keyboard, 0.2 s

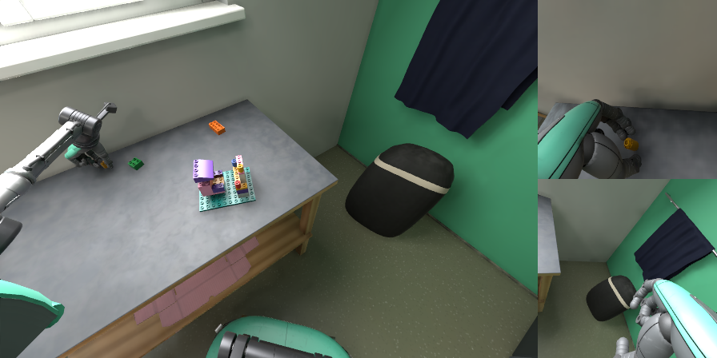R 351 152 136, 0 100 1, 21 -1 98, 28, tips 16 17 107, 16 76 108, 7 43 74, -10 40 66, -22 40 59. L -576 491 465, 0 100 0, 97 0 -25, 28, tips 15 -25 124, 24 -69 126, 6 -69 126, -10 -40 66, -22 -39 60. Base. Head 12 40. Camera 507, -4 79 61, 100 5 0

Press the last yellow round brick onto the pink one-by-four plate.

L> r5 x1 middle 0 0 -1
